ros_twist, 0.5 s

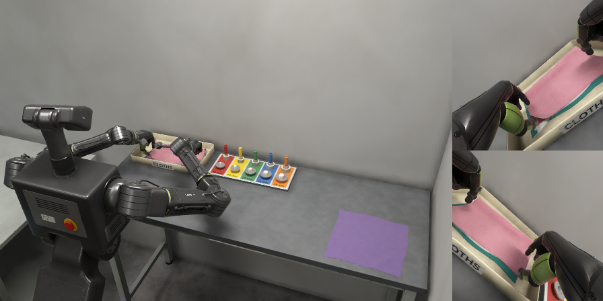R 604 -123 46, 24 3 -97, 96 14 25, 17, tips 15 24 124, 15 69 125, 7 44 72, -10 41 65, -22 40 57. L 605 80 48, 25 -4 -97, -96 12 -25, 17, tips 15 -24 124, 15 -69 125, 6 -44 72, -10 -41 65, -21 -39 59. Base. Camera -790 -872 1172, 76 32 -57, 35 -93 -5

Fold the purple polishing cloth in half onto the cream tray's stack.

right_twist: {linear: {x: -0.041, y: 0.001, z: 0.045}, angular: {x: -0.02, y: 0.07, z: 0.00}}
right_gripper: {position: 0.017}
right_thumb: {thumb_x: 0.000, thumb_y: 0.000, thumb_z: 0.000}
right_index: {index_x: 0.000, index_y: 0.000, index_z: 0.000}
right_middle: {middle_x: 0.000, middle_y: 0.000, middle_z: 0.000}
right_ring: {ring_x: 0.000, ring_y: -0.002, ring_z: 0.003}
right_little: {little_x: 0.001, little_y: -0.002, little_z: 0.004}
left_twist: {linear: {x: -0.042, y: 0.001, z: 0.043}, angular: {x: 0.00, y: 0.06, z: -0.02}}
left_gripper: {position: 0.017}
left_thumb: {thumb_x: 0.000, thumb_y: 0.000, thumb_z: 0.000}
left_index: {index_x: 0.000, index_y: 0.000, index_z: 0.000}
left_middle: {middle_x: 0.002, middle_y: 0.000, middle_z: 0.002}
left_ring: {ring_x: 0.000, ring_y: 0.002, ring_z: 0.004}
left_little: {little_x: 0.000, little_y: 0.000, little_z: 0.000}
cmd_vel: {linear: {x: 0.000, y: 0.000}, angular: {z: 0.000}}
